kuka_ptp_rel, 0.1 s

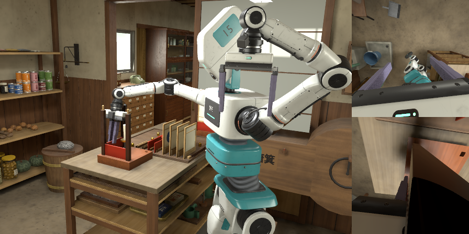R joints 107 56 -115 71 111 -73 141, 565 -404 101, 14 17 -98, -75 66 0, 17. L joints 38 142 -1 104 -33 115 -111, 179 400 431, 0 0 -100, 87 -50 0, 128. Torso joints 395. Base. Camera 566 1230 604, -21 -95 -22, -98 20 3

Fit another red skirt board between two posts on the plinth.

R: GRIP(20.7)
